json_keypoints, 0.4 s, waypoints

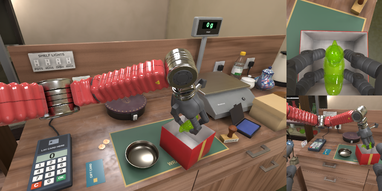R 500 -33 330, -28 95 -17, 96 28 2, 126, tips 18 -74 147, 18 74 147, -18 74 147, -18 -74 147. L 625 414 122, 40 13 -91, 31 -95 0, 25, tips 18 20 146, 18 -21 146, -18 -21 146, -18 20 146. Camera 323 79 462, 31 81 -50, 94 -34 4
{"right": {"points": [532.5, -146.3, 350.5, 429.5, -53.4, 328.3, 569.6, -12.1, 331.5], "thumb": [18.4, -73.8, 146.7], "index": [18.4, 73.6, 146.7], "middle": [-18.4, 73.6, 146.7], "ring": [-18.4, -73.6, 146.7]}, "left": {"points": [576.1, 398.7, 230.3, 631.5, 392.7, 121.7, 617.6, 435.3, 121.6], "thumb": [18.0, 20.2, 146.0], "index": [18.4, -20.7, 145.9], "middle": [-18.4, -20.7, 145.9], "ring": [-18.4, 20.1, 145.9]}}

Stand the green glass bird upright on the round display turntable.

{"right": {"points": [532.4, -146.3, 350.7, 429.3, -53.4, 328.4, 569.5, -12.1, 331.7]}, "left": {"points": [576.9, 399.2, 257.3, 630.0, 400.4, 148.6, 620.7, 428.8, 148.6], "thumb": [18.1, 0.6, 137.8], "index": [18.4, 8.0, 132.8], "middle": [-18.4, 7.9, 133.0], "ring": [-18.4, -8.4, 132.7]}}
